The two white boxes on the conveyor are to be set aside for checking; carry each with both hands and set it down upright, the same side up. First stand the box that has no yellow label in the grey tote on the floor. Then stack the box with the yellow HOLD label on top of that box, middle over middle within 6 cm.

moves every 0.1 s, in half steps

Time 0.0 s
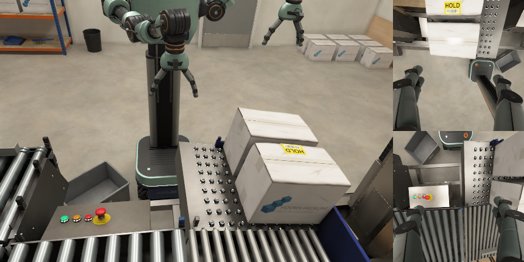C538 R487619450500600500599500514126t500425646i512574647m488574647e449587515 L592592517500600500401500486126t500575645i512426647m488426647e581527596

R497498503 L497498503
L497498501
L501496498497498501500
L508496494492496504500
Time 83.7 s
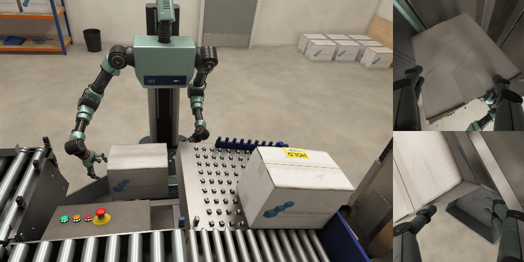C538 R385781511534590526473536411086t500451645i512554647m488554646e362714573 L482786544428564473492454412126t500574646i512426647m488426647e512721633

R527496515t500485499 L478498523506522495500
R526498510t500482499 L478500518
Rt500481498
Rt500480498 L478504510502522494500t500481505
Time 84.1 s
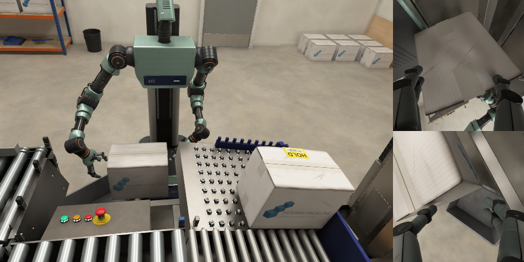C538 R385781512535590526474536410086t500450646i512554647m488554646e360713575 L482785545428564474491455411126t500574646i512426647m488426647e512721634

Rt500480498 L478506510
Rt500479497 Lt500482505
Rt500479497
R529498503t500479497 L478504510
R530494503497514497500t500479497 L478500510
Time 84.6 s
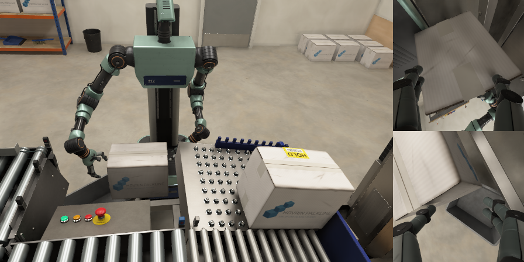C538 R385781512535590526475536410089t500448646i512554647m488554646e360713575 L481785545428564475491455411126t500574646i512426647m488426647e512721634

R531490508497514495500t500479496 L478496516503520497500t500483505
R530484511496514492500t500480496 L478490523503522497500
R530482518495512494500t500480496 L478488529503524497500t500485505
R528478523495512494500 L477484533503524499500
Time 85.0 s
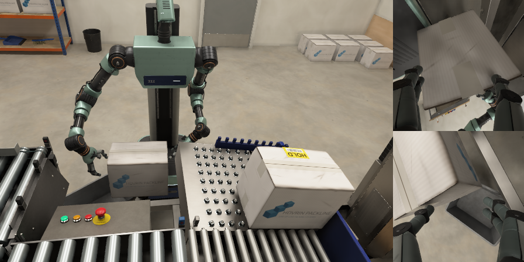C538 R384779515535591524476533409092t500444646i512554647m488554646e356711579 L481782549427564477490456411126t500572647i512426647m488426647e512720637

R529476528494512492500 L477482539504524499500t500487504
R528474532494510492500 L477480541504526499500
R527476534495510494500t500484496 L476482543503526499500t500489503
R527478534495510494500t500486496 L476484543502524501500t500490503
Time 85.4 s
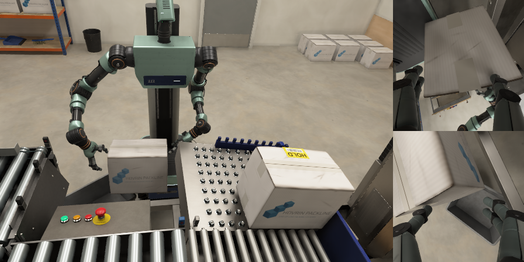C538 R384776522535591521481529406096t500440645i512554647m488554646e347703585 L481778556424563481488459410126t500570648i512426647m488426647e512717642

R529476534495510494500t500488497 L478484543504524501500t500492502
R529472534497510495500t500490498 L478482543506524502500t500493502
R530464526503512499500t500491498 L479480535508520500500t500495502
R530460518508516500500t500493499 L482480526511518499500t500496501
